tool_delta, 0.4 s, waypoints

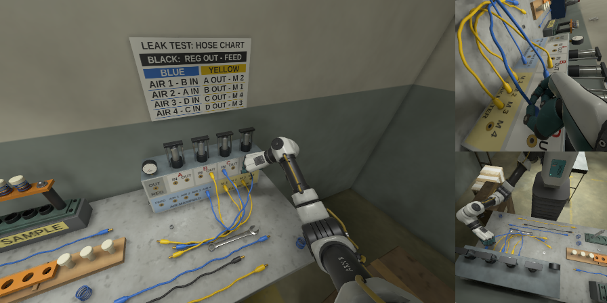R 95 515 594, -23 79 57, -93 0 -38, 0, tips 18 38 105, 19 52 107, 7 45 63, -10 43 56, -22 42 51. Base. Head -22 33. Camera 1498, 0 56 83, 100 -1 0

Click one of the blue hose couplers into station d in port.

R501500500500500500509t499490501i498515500m500499508r500498507l501498508 B500500500
